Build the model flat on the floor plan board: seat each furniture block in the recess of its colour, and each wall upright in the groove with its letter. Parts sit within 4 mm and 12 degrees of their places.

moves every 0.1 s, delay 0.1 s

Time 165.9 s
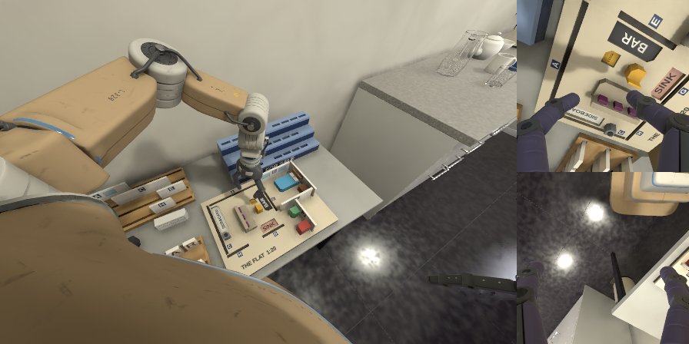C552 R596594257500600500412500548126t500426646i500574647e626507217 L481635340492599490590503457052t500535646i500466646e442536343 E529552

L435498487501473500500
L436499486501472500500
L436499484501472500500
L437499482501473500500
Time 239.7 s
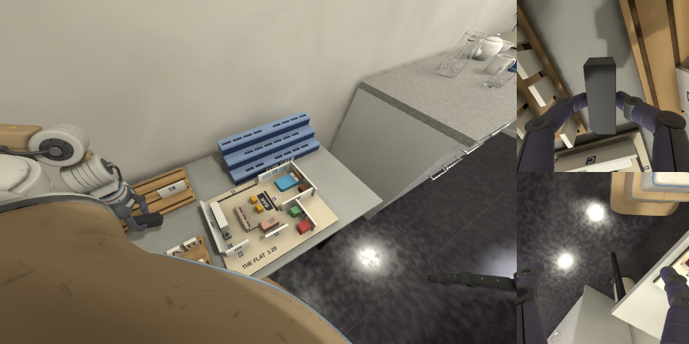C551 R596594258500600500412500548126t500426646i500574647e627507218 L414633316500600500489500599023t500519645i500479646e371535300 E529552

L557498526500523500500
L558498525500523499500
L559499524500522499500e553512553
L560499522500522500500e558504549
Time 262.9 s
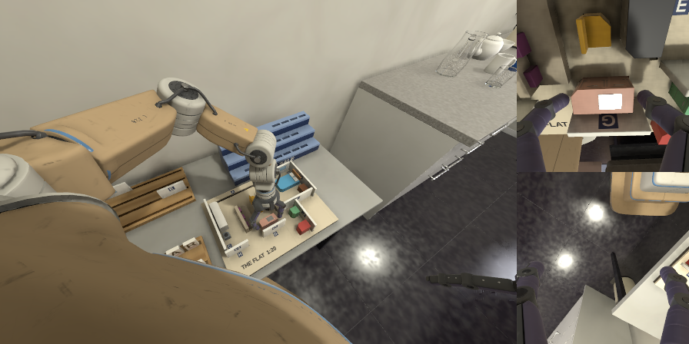C551 R596594257500600500412500548126t500426646i500574647e626506217 L507651319509598480588501548076t500547646i500454647e456551339 E529552

hold
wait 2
Lt500495500i500505500
hold
Lt500495500i500505500
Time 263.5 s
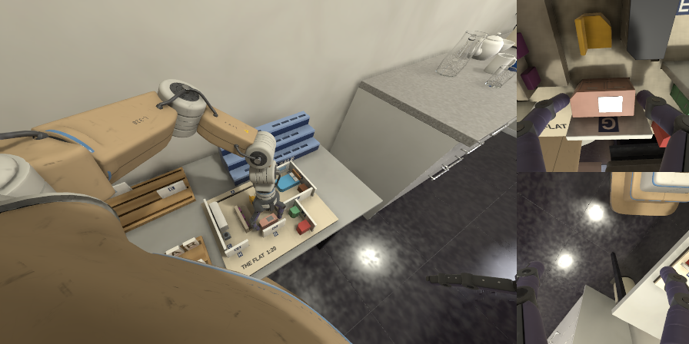C551 R596594257500600500412500548126t500426646i500574647e626506217 L507651319510598480588501548072t500545646i500456647e456552339 E529552

Lt500495500i500505500
Lt500495500i500505500
Lt500495500i500505500
Lt500499500i500502500
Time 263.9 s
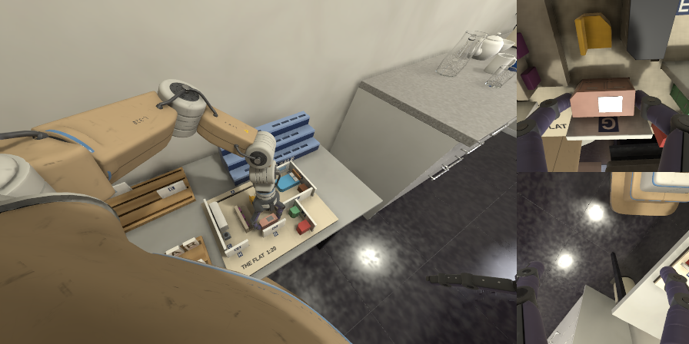C551 R596594257500600500412500548126t500426646i500574647e626506217 L507651319510598480588501548062t500540646i500460647e456552339 E529552

Lt500488498i500518497
Lt500477495i500534491
Lt500469491i500544484
hold
Lt500468490i500545483
hold
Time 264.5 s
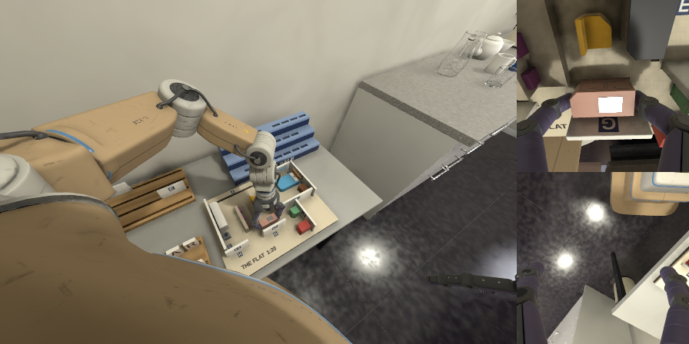C551 R596594257500600500412500548126t500426646i500574647e626506217 L507651319510598480588501548058t500537646i500462646e456552339 E529552

hold
L499498499501500500500
L499498499502500501500
L500499499505500503500
L500499498507500504500
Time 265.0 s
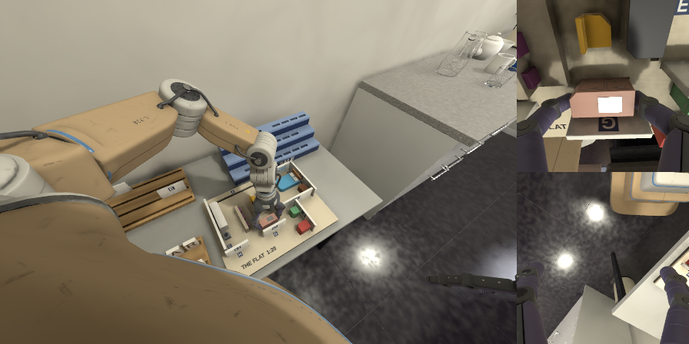C551 R596594257500600500412500548126t500426646i500574647e626506217 L507651319509598483588501548058t500537646i500462646e456552339 E529552

L501499496509500504500
L501500496509500505500
L501501496508500504500
L501501497506500503500
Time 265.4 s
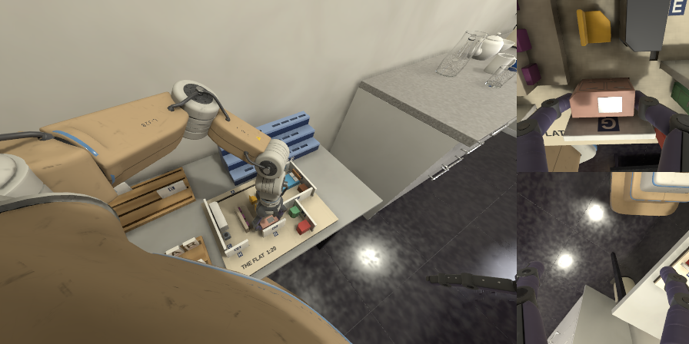C551 R596594257500600500412500548126t500426646i500574647e626506217 L508652318502600495588501548058t500537646i500462646e463551336 E529552

hold
hold
hold
Lt500484497i500524495
Lt500499500i500500501
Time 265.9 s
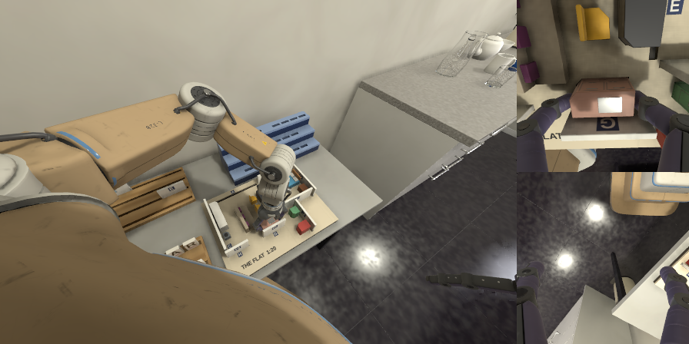C551 R596594257500600500412500548126t500426646i500574647e626506217 L508652317500600498587501548058t500537646i500462646e467552335 E529552

Lt500502500i500498500
Lt500504500i500496500
Lt500507500i500494500
Lt500508500i500494500
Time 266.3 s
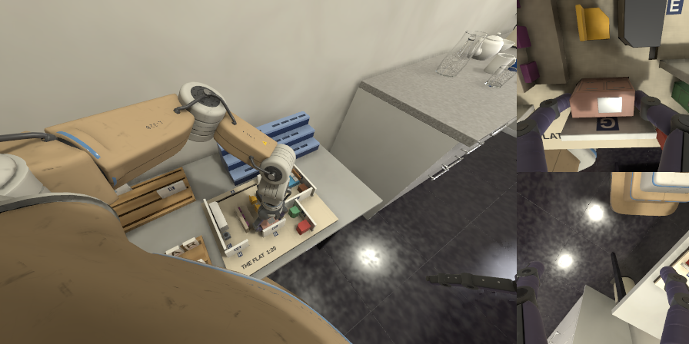C551 R596594257500600500412500548126t500426646i500574647e626506217 L508652317500600498588501548064t500540646i500459647e467552335 E529552

Lt500505500i500496500
Lt500501500i500499500
L499496499
L498492499
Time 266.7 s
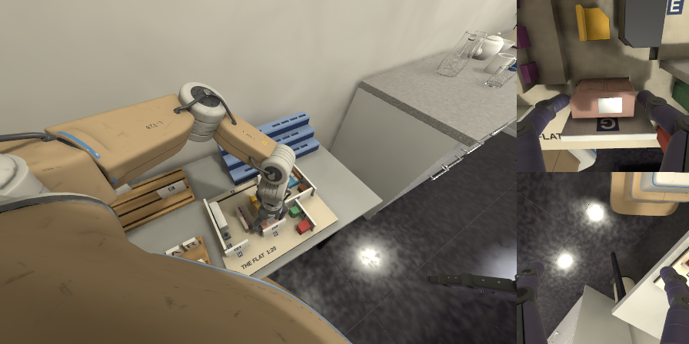C551 R596594257500600500412500548126t500426646i500574647e626506217 L508652317500600498588501548075t500546646i500454647e467552335 E529552

L498484500
L499476500
L499475499
L499481499
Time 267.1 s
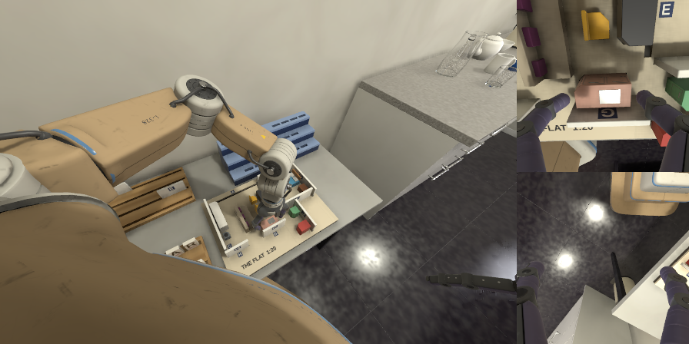C551 R596594257500600500412500548126t500426646i500574647e626506217 L508646317500600499588501548074t500546646i500455647e466548336 E529552

L499489499
L499495499
hold
hold
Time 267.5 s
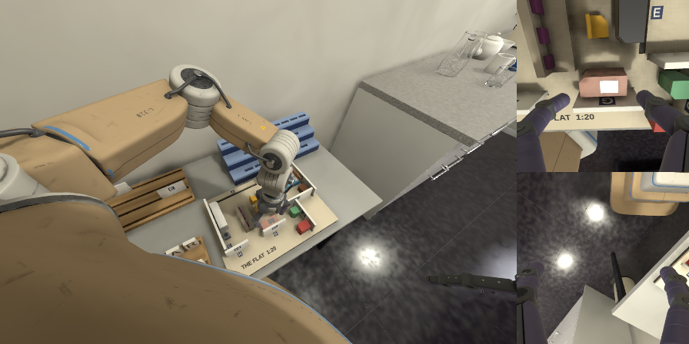C551 R596594257500600500412500548126t500426646i500574647e626506217 L508641317500600498587501548074t500546646i500455647e466544337 E529552

hold
L492495501500499500500t500488500i500512500
L484491502500497500500e491490505
L472492503501493500500t500488500i500512500e478493509
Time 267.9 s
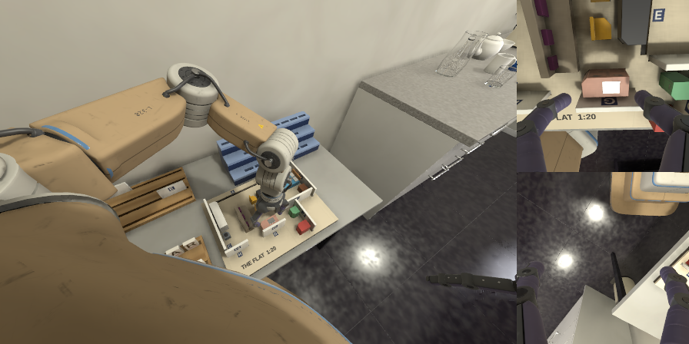C551 R596594257500600500412500548126t500426646i500574647e626506217 L506640318500600498587501549064t500540646i500459647e465544337 E529552

L460496504500490500500t500488500i500512500e466498511
L448499505500487500500t500489500i500512500
L438499507500484500500t500488500i500512500
L435499507500483500500t500490500i500512500
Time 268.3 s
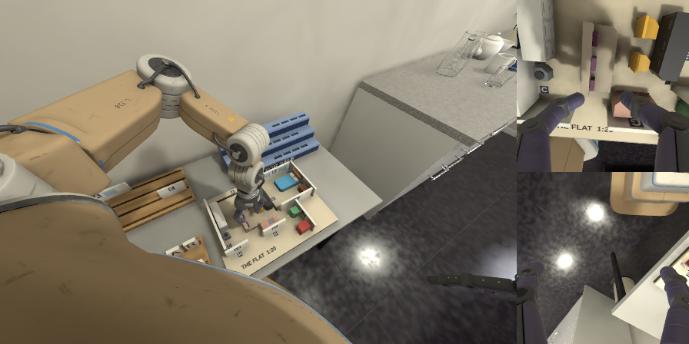C551 R596594257500600500412500548126t500426646i500574647e626506217 L488639320500600499578500563036t500526646i500473647e451542342 E529552

L433499507500483500500t500493498i500511497
L435499507500484500500t500496500i500504500
L434499507500484501500t500492498i500511496
L435499507500484501500t500485495i500521491e429495474
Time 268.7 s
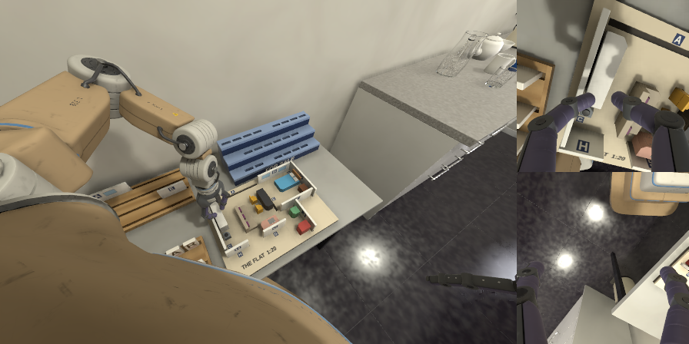C551 R596594257500600500412500548126t500426646i500574647e626506217 L460639323501600499560500580017t500517645i500484646e421542341 E529552

L433499507500483501500t500498500i500504499e430492465
L435499507501483500500t500506502i500493503
L435499507501483500500
L435499507500483501500i500492503
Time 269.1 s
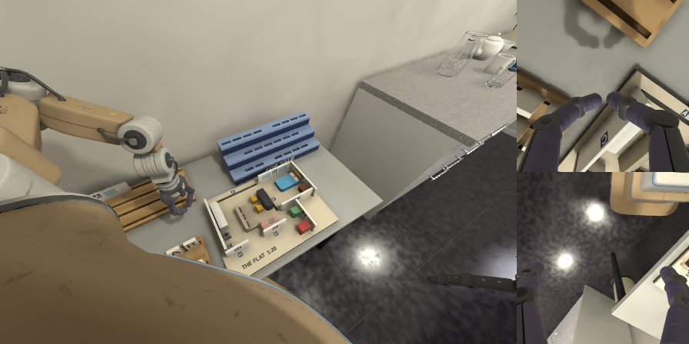C551 R596594258500600500412500548126t500426646i500574647e626506217 L433638326501600500538499592009t500514645i500489645e390539326 E529552

L435499507500483501500
L434499507501483501500
L434499506501483501500
L435498507501483501500e485502462
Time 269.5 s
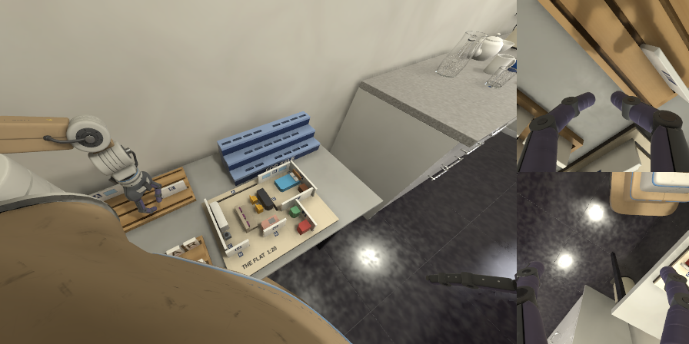C551 R596594258500600500412500548126t500426646i500574647e627506217 L405639330501600500514500599016t500517646i500484646e372539302 E529552

L437498507501484501500e491503473
L436499507501484501500e494502480
L435498507501483501500
L436498506500483501500
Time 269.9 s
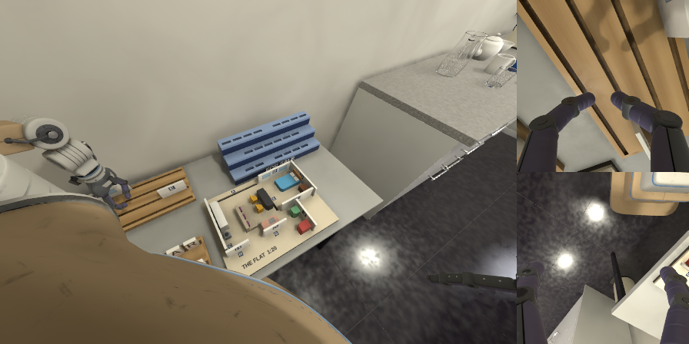C551 R596593258500600500412500548126t500426646i500574647e627506217 L377638333501600501489499599017t500517646i500484646e367539289 E529552

L437498507500484501500
L437499507501484502500
L438500507501483502500
L446500506501485501500
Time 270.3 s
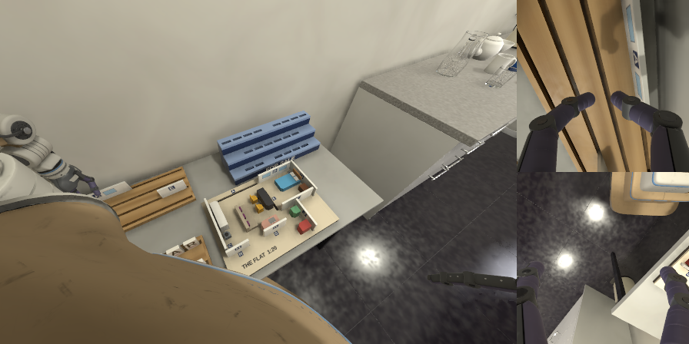C551 R597593258500600500412500548126t500426646i500574647e627506217 L346638337501600501462499592017t500517646i500484646e369538296 E529552

L455500506501488502500
L468502505501492502500
L481503503500496501500
L492502500
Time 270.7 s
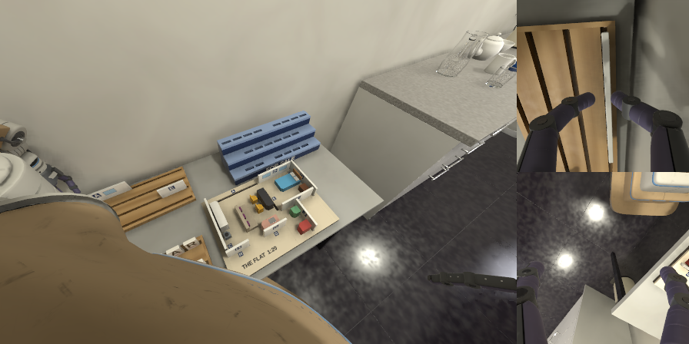C551 R597593258500600500412500548126t500426646i500574647e627506217 L332639339500600502451498587017t500517646i500484646e374541305 E529552

hold
hold
hold
hold
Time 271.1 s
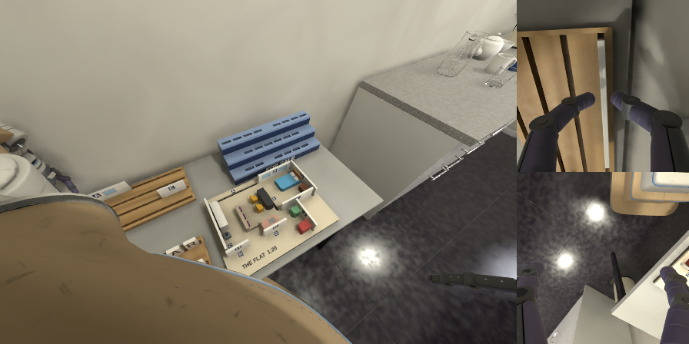C551 R597593258500600500412500548126t500426646i500574647e627506217 L330640339499600502450498587017t500517646i500484646e375542307 E529552

L508500502
L515503506
L518507509
L520510510500499500500
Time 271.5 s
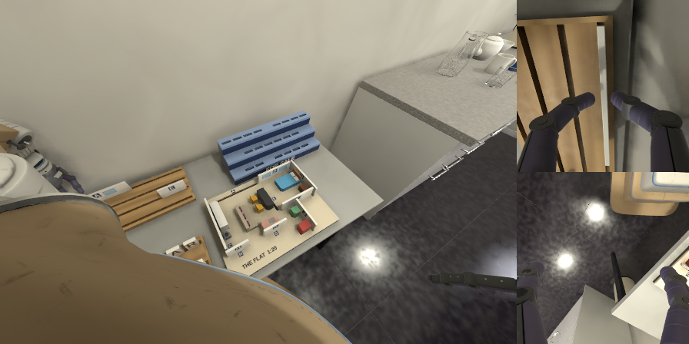C551 R597593258500600500412500548126t500426646i500574647e627506217 L334641341499600502450498587017t500517646i500484646e375542307 E529552

L517512508
L511512504
L506509501
L502504499
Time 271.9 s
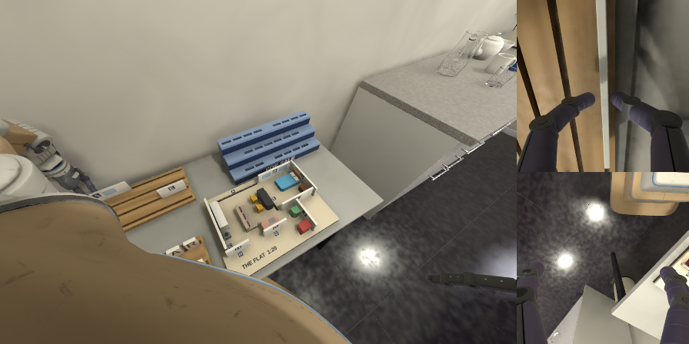C551 R596593258500600500412500548126t500426646i500574647e627506217 L340647344499600501450498586017t500517646i500484646e377543310 E529552

L501501499
hold
hold
hold
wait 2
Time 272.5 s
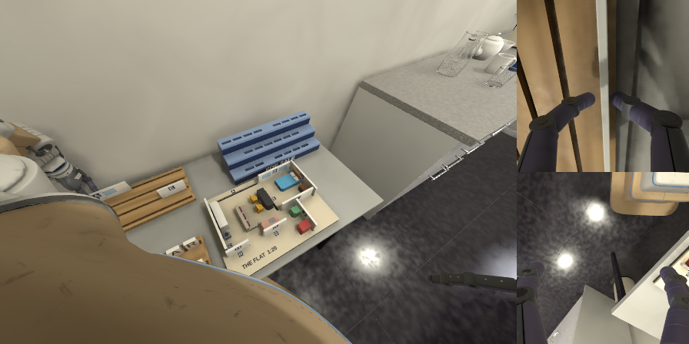C551 R597593258500600500412500548126t500426646i500574647e627506217 L341648344499600502450498586017t500517646i500484646e378543311 E529552

L502497498
hold
hold
hold
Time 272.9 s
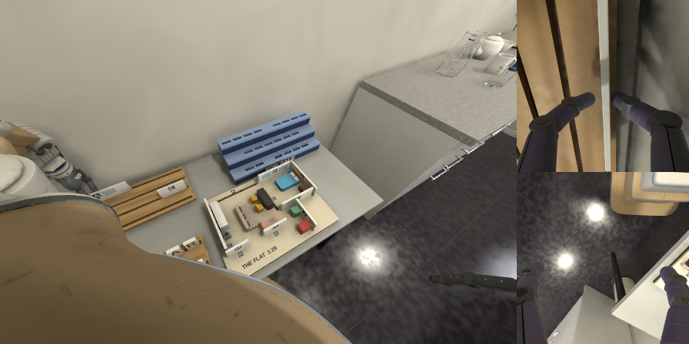C551 R596593258500600500412500548126t500426646i500574647e627506217 L341648344499600502450498586017t500517646i500484646e377543310 E529552

Lt500496500i500505500
hold
Lt500496500
Lt500496500i500505500
Lt500496500i500505500
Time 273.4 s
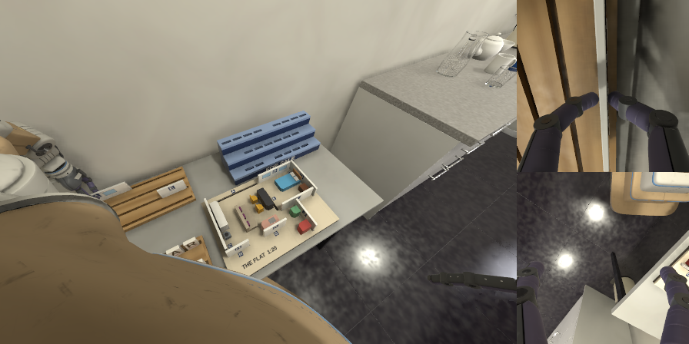C551 R596593258500600500412500548126t500426646i500574647e627506217 L341648344499600502450498586008t500513646i500488646e377543310 E529552

Lt500496500i500505500
Lt500496498i500506497
Lt500486493i500521488
Lt500477486i500534477
Lt500474484i500537474
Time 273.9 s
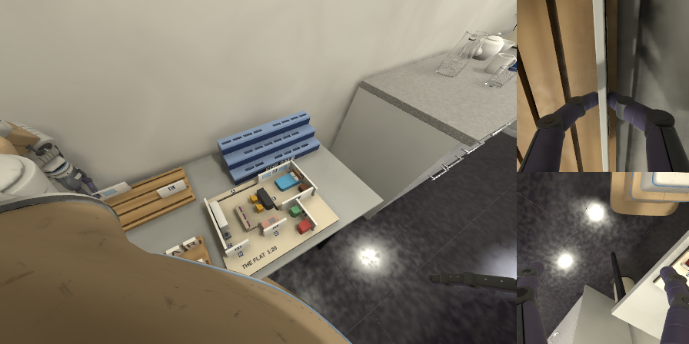C551 R596593258500600500412500548126t500426646i500574647e627506217 L341648344499600502450498586003t500511646i500491646e377543310 E529552

hold
hold
L500490499500500501500
L501482499
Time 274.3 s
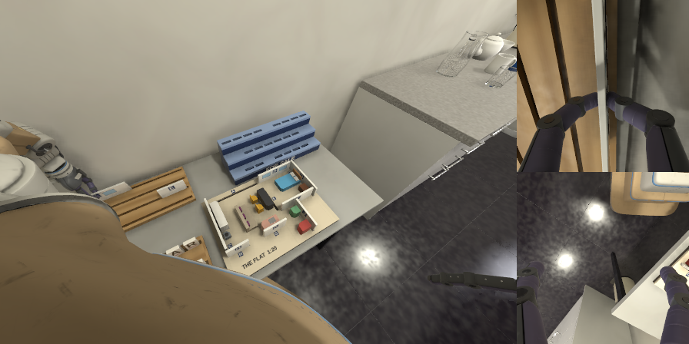C551 R597593258500600500412500548126t500426646i500574647e627506217 L341648344499600502450498586001t500509645i500491646e377543310 E529552

L507470499
L515460499e486489479
L529460498499500499500
L540465499
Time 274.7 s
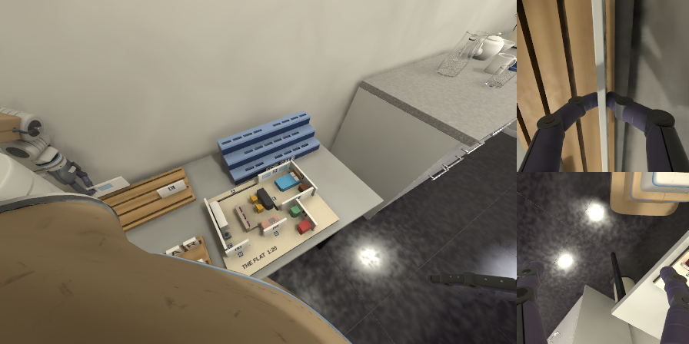C551 R597593258500600500412500548126t500426646i500574647e627506217 L344637345498600502450497586001t500509645i500491646e373539303 E529552

L551479502
L558491503
L563496503499501499500
L565498502
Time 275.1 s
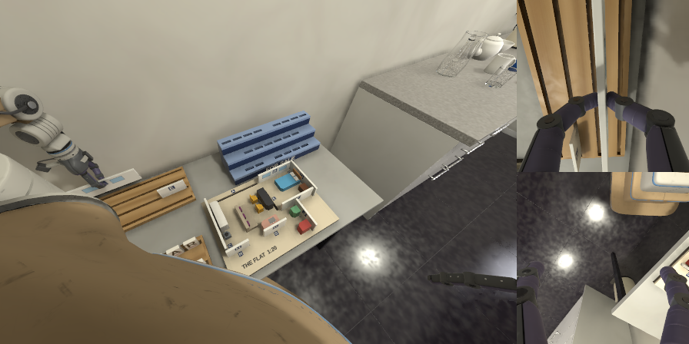C551 R597593258500600500412500548126t500426646i500574647e627506217 L364628346498600502450498586001t500509645i500491646e369537296 E529552

L566499502
L565499502
L565499502
L564499502
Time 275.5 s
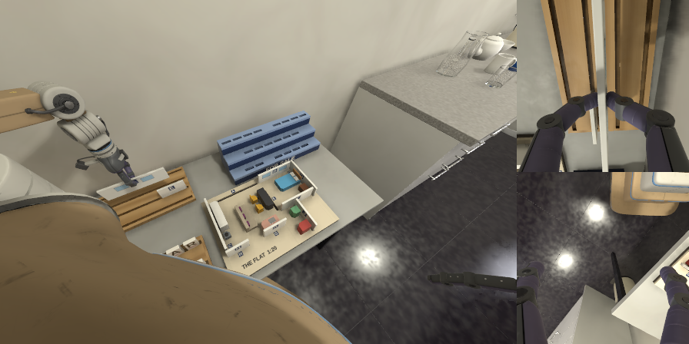C551 R596593258500600500412500548126t500426646i500574647e627506217 L391628347498600501451498587001t500509645i500491646e372537302 E529552

L565499502
L564498501499500498500
L563498502
L563499502e540498541
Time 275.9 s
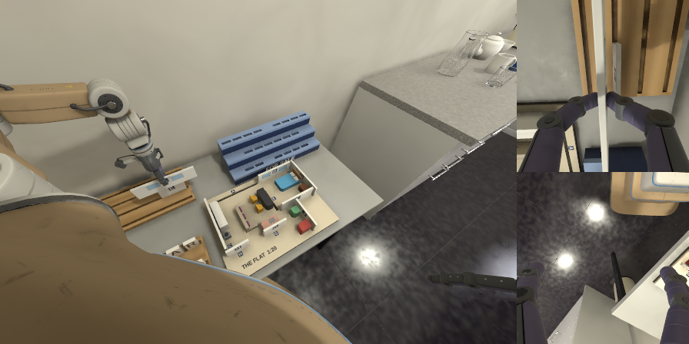C551 R596593258500600500412500548126t500426646i500574647e626506217 L418628348499600501451499587001t500509645i500491646e381537317 E529552

L563499502e545499538
L563497502e549499535
L563498501499500499500e554496532
L560498502e556495527
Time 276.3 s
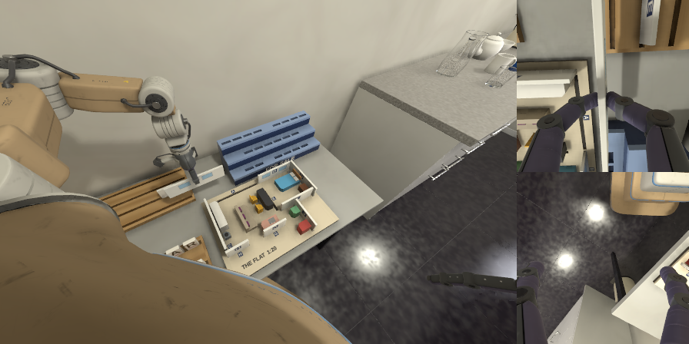C551 R596593258500600500412500548126t500426646i500574647e626506217 L445628350500600500451500587001t500509645i500491646e400537333 E529552

L554498502
L545499501
L533502500
L521505500
